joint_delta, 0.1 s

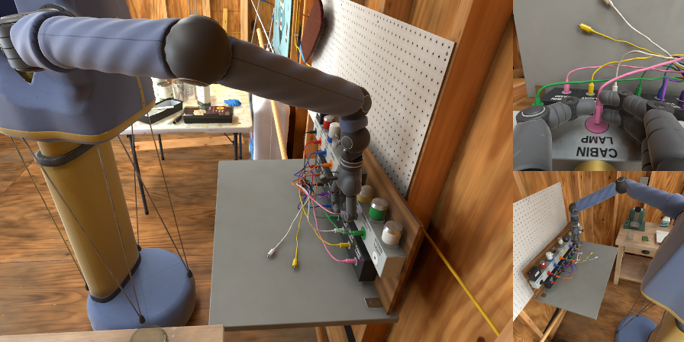R joints 98 19 -121 72 -63 14 36, 935 -136 168, 3 2 -100, -33 94 1, 5, tips 0 -15 158, 15 9 161, -15 15 160. Torso joints 852. Base. Camera 874 -969 837, -21 81 -54, 97 26 1

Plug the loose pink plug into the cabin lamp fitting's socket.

R496486498471499511488495t500517490i500485491m500485492 B500500500
